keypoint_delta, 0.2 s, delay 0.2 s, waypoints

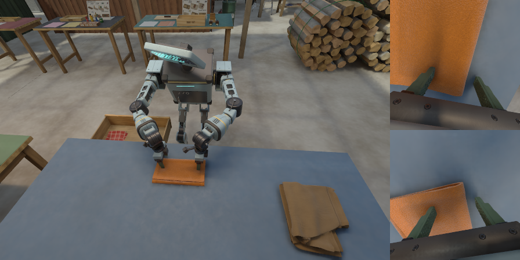R -224 913 626, 9 100 1, 10 -1 100, 80. L -9 912 608, -7 100 1, 11 0 99, 80. Base. Camera 1736, -3 72 69, 100 4 0

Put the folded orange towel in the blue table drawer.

R500502500501500504499500495 L500502499498500502497501502 B500500500
